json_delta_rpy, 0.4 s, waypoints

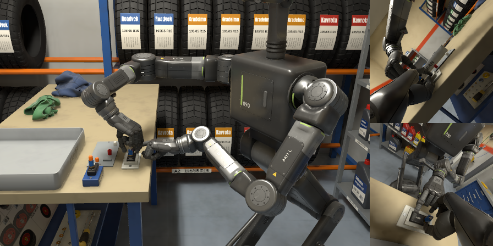R 454 -192 57, 0 0 -100, -77 64 0, 17, tips 15 24 124, 16 69 125, 6 44 74, -10 40 66, -21 39 60. L 405 -176 -7, 56 -18 -81, -61 57 -55, 0, tips 32 -78 95, 29 -116 117, 5 -40 64, -10 -38 59, -22 -37 55. Base. Camera 858 811 580, -49 -79 -37, -85 52 1

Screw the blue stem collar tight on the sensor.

{"right": {"position": {"x": 0.6, "y": 1.6, "z": -1.4}, "rotation": {"roll": 0.1, "pitch": 0.0, "yaw": 10.9}, "grip": 0.08, "thumb": {"thumb_x": 0.1, "thumb_y": 7.7, "thumb_z": 0.0}, "index": {"index_x": 0.1, "index_y": -4.9, "index_z": 0.1}, "middle": {"middle_x": -0.1, "middle_y": 0.2, "middle_z": 0.5}, "ring": {"ring_x": -0.3, "ring_y": 0.0, "ring_z": -0.1}, "little": {"little_x": 0.3, "little_y": 0.1, "little_z": 0.0}}, "left": {"position": {"x": -0.7, "y": -0.3, "z": -5.7}, "rotation": {"roll": 1.2, "pitch": 0.9, "yaw": -0.2}, "thumb": {"thumb_x": -0.1, "thumb_y": 0.0, "thumb_z": -0.1}, "index": {"index_x": 2.9, "index_y": 12.6, "index_z": 5.7}, "middle": {"middle_x": 0.0, "middle_y": 0.0, "middle_z": -0.1}, "ring": {"ring_x": -0.1, "ring_y": -0.5, "ring_z": -0.2}, "little": {"little_x": 0.2, "little_y": 0.0, "little_z": -0.1}}, "base": {"forward": -0.1, "left": 0.0, "turn_left": 0.0}}
